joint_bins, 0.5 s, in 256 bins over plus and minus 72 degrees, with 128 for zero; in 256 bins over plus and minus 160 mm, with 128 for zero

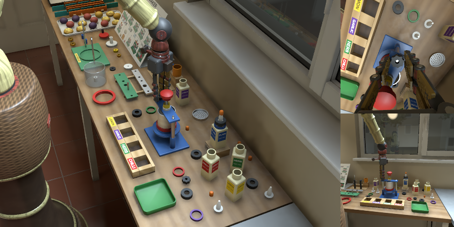R joints 1 25 31 82 0 41 46, 644 -6 1035, 0 0 -100, 73 69 -1, 33. Torso joints 378. Base. Camera 516 -1274 2001, 10 76 -64, 99 -12 1

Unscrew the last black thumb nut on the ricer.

128 128 128 128 129 128 227 42 128 128 128 128
